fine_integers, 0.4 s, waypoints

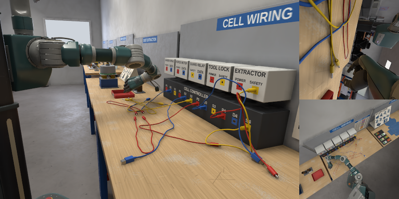R 584 -168 60, 25 79 -56, -96 25 -7, 11, tips 15 29 125, 15 66 126, 6 44 74, -10 41 66, -21 39 60. Base. Camera -483 -871 339, 86 43 -25, 45 -89 1
58357,-16799,6035,-14005,17476,6645,1091,1497,2883,12471,1493,6563,12594,610,4384,7405,-984,4058,6592,-2109,3947,5974,0,0,0

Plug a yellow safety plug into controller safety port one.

55968,-19264,6621,-15442,17698,7565,1117,1557,2830,12470,1496,6561,12569,603,4395,7425,-987,4068,6559,-2127,3950,5943,2,3,0
